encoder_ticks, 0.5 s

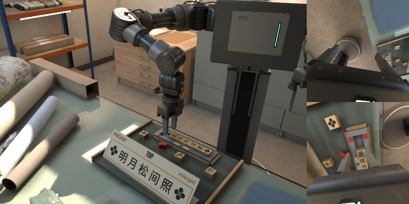R joints 95 38 -115 118 -69 -6 97, 444 -267 73, 0 -1 -100, -94 34 0, 44. L joints 131 21 -127 125 -52 21 -136, 431 174 254, 0 0 -100, 58 -82 0, 110. Torso joints 687. Camera 1316 -33 678, -83 -29 -48, -33 94 0
3130,2485,735,3385,1267,1976,3150,44,3543,2281,603,3473,1454,2285,502,110,687

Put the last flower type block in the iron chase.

3148,2634,697,3312,1291,1996,2887,44,3541,2283,602,3473,1454,2283,500,110,687
